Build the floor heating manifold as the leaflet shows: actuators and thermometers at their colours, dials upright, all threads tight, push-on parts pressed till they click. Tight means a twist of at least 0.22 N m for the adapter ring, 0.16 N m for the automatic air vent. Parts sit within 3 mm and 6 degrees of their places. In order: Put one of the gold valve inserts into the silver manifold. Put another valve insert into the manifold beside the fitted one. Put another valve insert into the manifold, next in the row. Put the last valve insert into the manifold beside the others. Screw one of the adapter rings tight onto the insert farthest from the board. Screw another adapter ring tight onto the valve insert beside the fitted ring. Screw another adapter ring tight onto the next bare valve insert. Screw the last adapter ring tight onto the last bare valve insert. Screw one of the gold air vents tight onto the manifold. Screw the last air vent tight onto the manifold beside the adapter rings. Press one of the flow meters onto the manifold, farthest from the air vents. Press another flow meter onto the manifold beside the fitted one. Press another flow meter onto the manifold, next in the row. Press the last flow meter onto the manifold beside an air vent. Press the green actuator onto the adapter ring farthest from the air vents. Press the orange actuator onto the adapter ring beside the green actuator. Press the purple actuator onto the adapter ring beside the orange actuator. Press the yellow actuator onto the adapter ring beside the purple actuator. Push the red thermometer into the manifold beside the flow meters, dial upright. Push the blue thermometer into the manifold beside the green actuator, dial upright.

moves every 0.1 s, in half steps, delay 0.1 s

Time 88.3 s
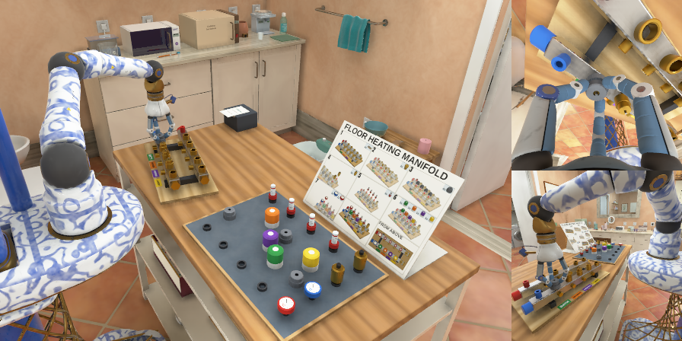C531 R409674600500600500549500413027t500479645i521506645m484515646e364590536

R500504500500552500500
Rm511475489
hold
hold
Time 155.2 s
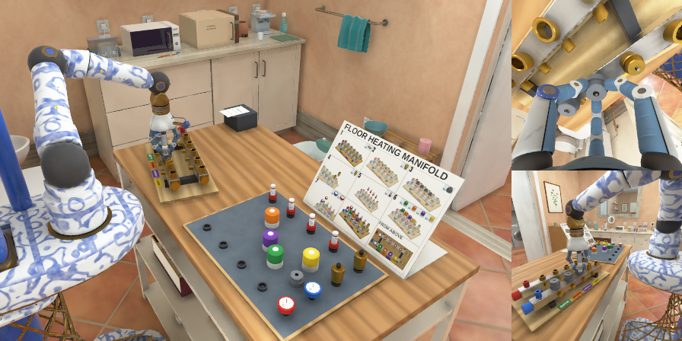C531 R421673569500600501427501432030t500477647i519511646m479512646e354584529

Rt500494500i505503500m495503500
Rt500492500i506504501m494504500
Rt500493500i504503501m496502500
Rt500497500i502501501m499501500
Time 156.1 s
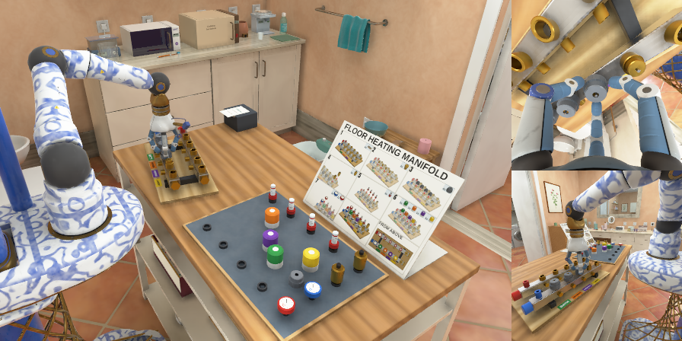C531 R420674569500600500429500430043t500470646i525515647m474515646e355584529

R500496500502398499500
R500496500502394499500e521470488
R500496500502394499500
R500498500502394499500
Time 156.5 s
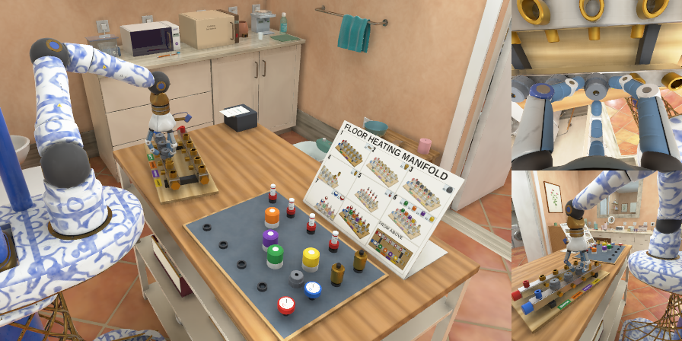C531 R421673569500600500489500401043t500471646i525515647m474515646e359578527

R500498500502394499500
R500498500502392499500e527476488
R500498500500392500500
R500498500500394500500
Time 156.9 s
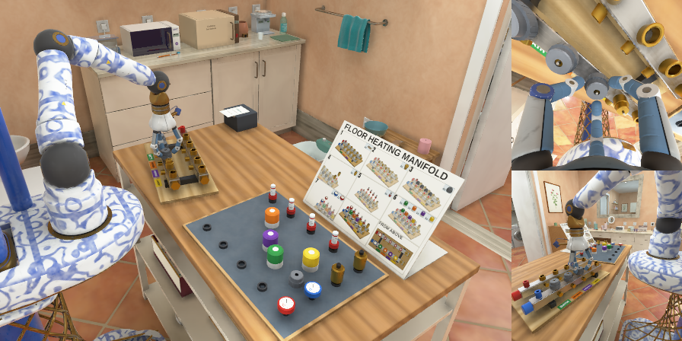C531 R421673569500600500563500423043t500471646i525515647m474515646e365572524

R500498500502394499500
R500498500503394501500
R500498500502394499500e529482487
R500498500502394499500
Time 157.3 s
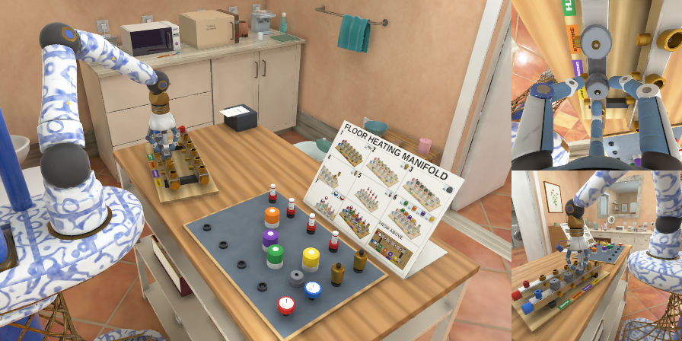C531 R420673569500600500600500490043t500471646i525514647m474515646e372567520

R497498499500394500500
R500500500500394500500
R502500499502394499500e528488489
R500498500502394499500
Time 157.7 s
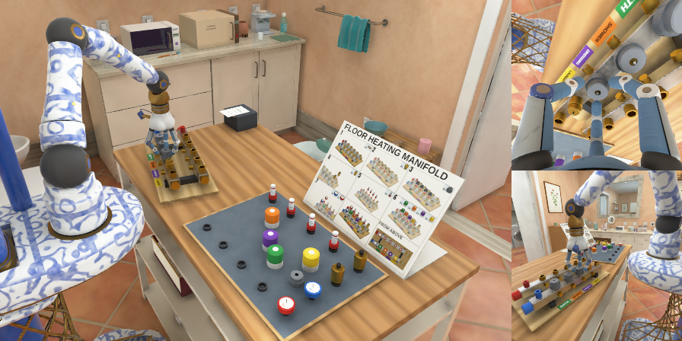C531 R420673569500600500577500564043t500471646i525515647m474515646e378563517

R500498500500394500500
R500498500500394500500
R500498500502396499500
R500498500502394499500e524492491
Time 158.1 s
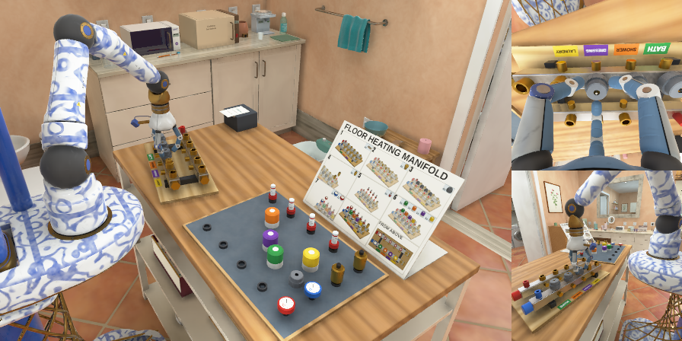C531 R421673569500600500509500600043t500471646i525514647m474515646e385561515

R500498500500394500500
R500500500500394500500
R502500499502394499500
R502500499502394499500
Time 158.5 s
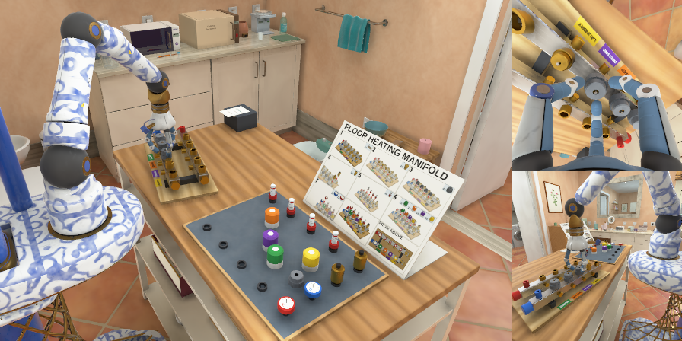C531 R420673569500600500444500583043t500471646i525514647m474515646e390559513

R500500500502394499500e521498492
R500502500500394500500t500502500i497498500m502499500
R499502498500394500500t500505500i495497500m504498500
R500502500502402499500
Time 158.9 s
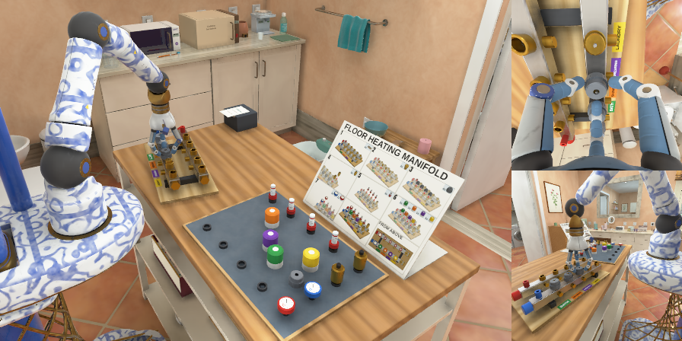C531 R421673569500600500400500509042t500471646i525514647m474515646e396559511

R500502500502438499500t500505500i495497500m504498500
R500500500500476500500t500505500i495497500m504498500
R500500500500496500500i495497500m504498500
Rt500499500i500500499m504498500
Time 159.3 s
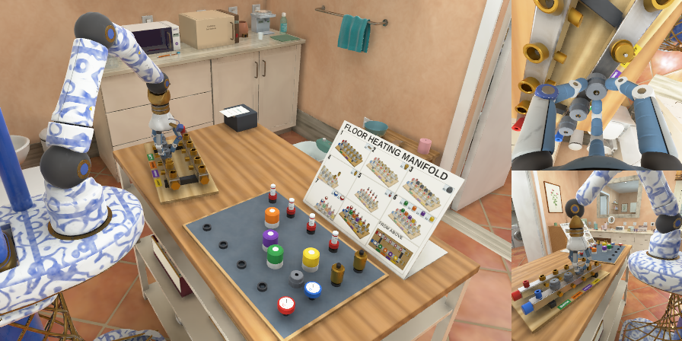C531 R421674569500600500408500462031t500476647i520511647m479512646e399559510

Rt500503499i495497498m503498499
R498502501500508500500t500510496i487492493m510494495
R500502500500546500500t500514494i483490491m513492493
R500502500498588501500
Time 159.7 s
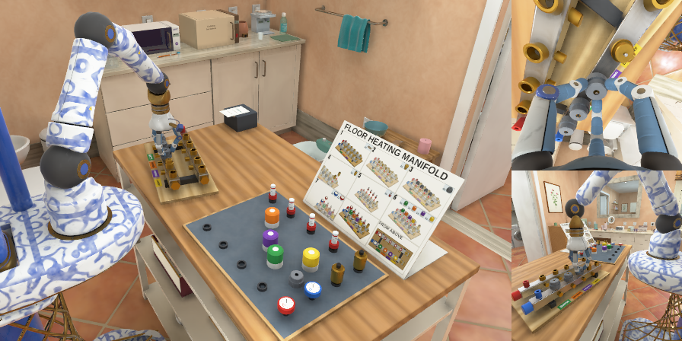C531 R421674569500600500407500464029t500477647i519511647m481511646e399559510

R500502500498608501500t500514494i482490491m513490493e470502511
R500500500498612501500t500515493i480490490m515489491
R499500498500612500500t500517493i478489489m517487490
R499502498500612500500i479489489
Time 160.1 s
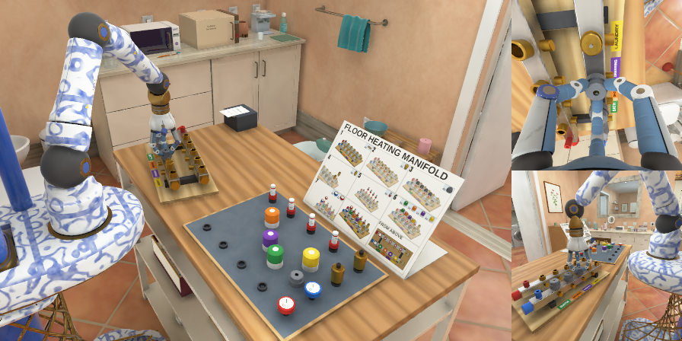C531 R421674569500600500406500535027t500478646i518510646m482512646e394559512

R499502498498612501500e468506512
R500502500499610503500
R499502498498612501500
R499502498498612501500e466510513
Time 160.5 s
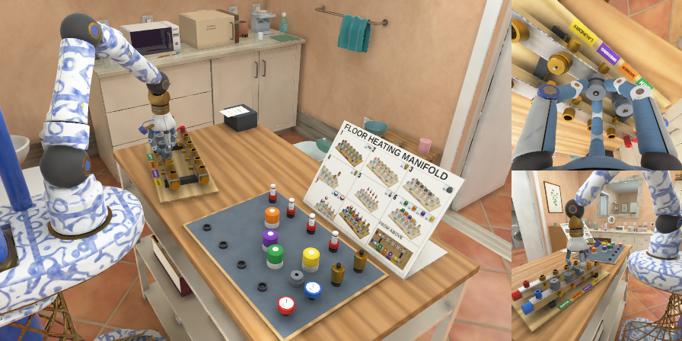C531 R421674569500600501462500592027t500478646i518510646m481512646e388560514

R499502498498612501500
R499504498498612501500
R499504498499612503500
R499504498499610503500e465516515
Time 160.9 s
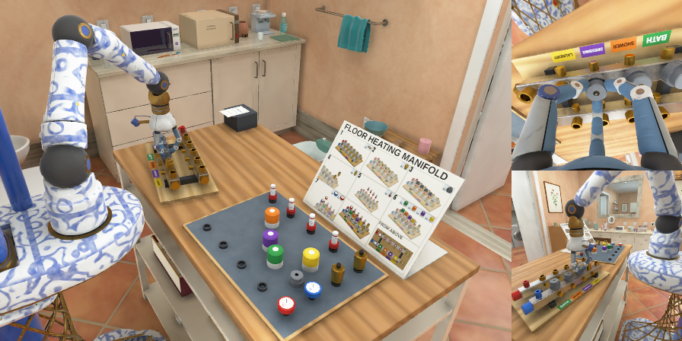C531 R421674569501600501533499594027t500479646i518511647m481512646e382562517

R499504498498610501500
R499504498496612501500
R499504496498612501500m517485489
R499504496498612501500e465524515
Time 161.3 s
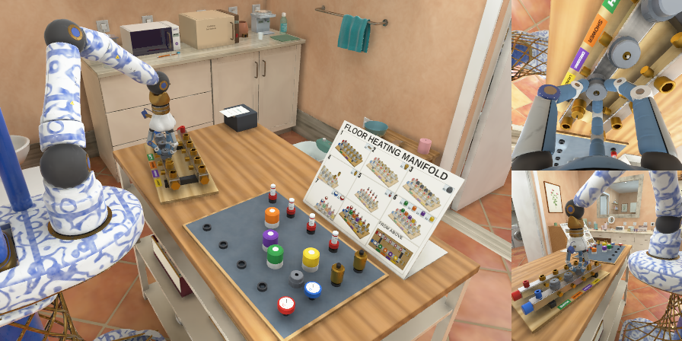C531 R421674569500600501595500531027t500478646i518511647m482512646e375565520

R497506497498612501500
R497506497496612501500
R499506498497612503500e468528518
R499506498499610503500
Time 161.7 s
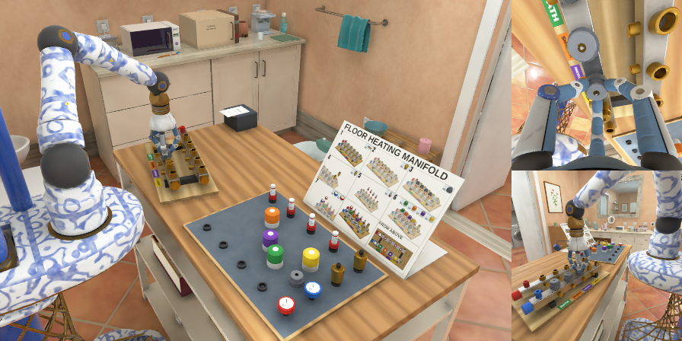C531 R421674569501600501587500450027t500478646i518510647m482512646e368570522

R497506499498610501500
R497506499496606501500e470534518
R500506500499568503500t500517492i476494489m514484491
Ri474497489m512481491
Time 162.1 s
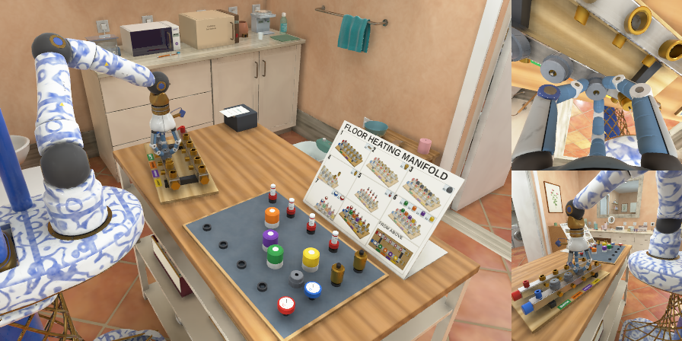C531 R421674569501600500525500403027t500478647i521505646m485514645e361576525

R499506498i473499488m511478490
hold
R499506498498504501500i473500489m510477490
R499506498498516501500i472501489m510477490
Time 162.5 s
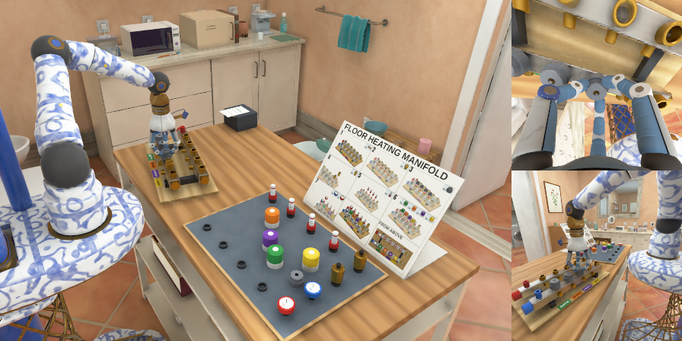C531 R421674569501600501515501401027t500478646i521505646m484515645e360577526

R499506498499528503500
R499506498501522502500t501517492i472502488m510476489
hold
Rt501517492i472504489m511475489
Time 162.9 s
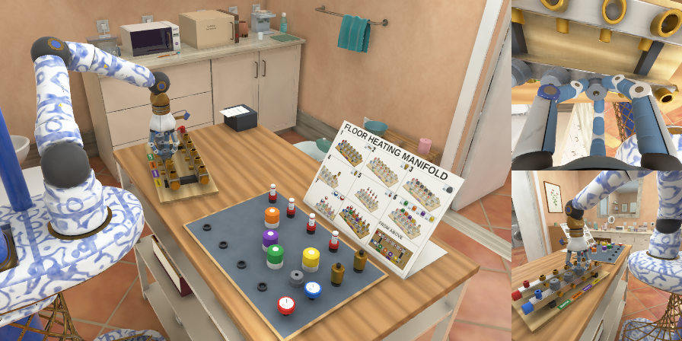C531 R421674569501600500502500400027t500478646i520505646m484514646e360577526

hold
Rt501513495i478500492m512484492
Rt500504498i493500498m504494498
Rt500499500i501500500m500501500
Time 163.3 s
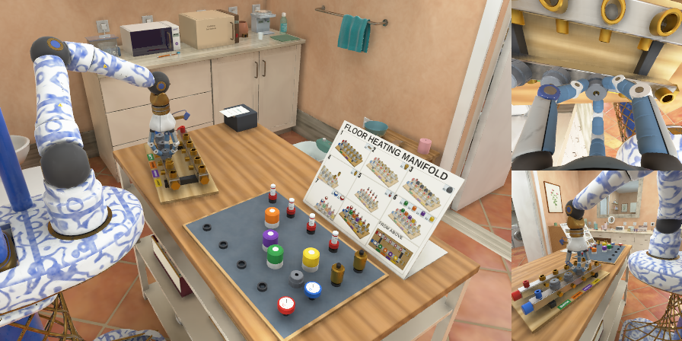C531 R421674569501600501502501400027t500478646i520506646m483513646e359577526

Rt500499500i501500500m499501500
Rt500498500i502501500m498501500
Rt500498500i502502500m497501500
Rt500494500i506506501m494502500
